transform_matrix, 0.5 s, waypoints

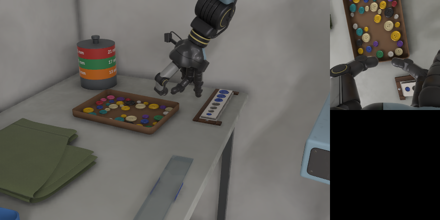R 607 -27 80, 42 16 -89, -14 -96 -24, 29, tips 0 -28 158, 30 124 158, 0 25 160, -30 122 159. Base. Camera 107 836 479, 46 -78 -42, -86 -51 0
matrix: 0.897 -0.140 0.420 0.607 -0.225 -0.961 0.158 -0.027 0.381 -0.236 -0.894 0.080; gripper: 0.029; thumb: 0.000 -0.028 0.158; index: 0.030 0.124 0.158; middle: 0.000 0.025 0.160; ring: -0.030 0.122 0.159
base: 0.000 0.000 0.000

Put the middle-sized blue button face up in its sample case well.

matrix: 0.787 -0.613 0.063 0.635 -0.616 -0.788 0.023 0.037 0.035 -0.057 -0.998 0.064; thumb: 0.000 -0.027 0.158; index: 0.030 0.125 0.157; ring: -0.030 0.125 0.157
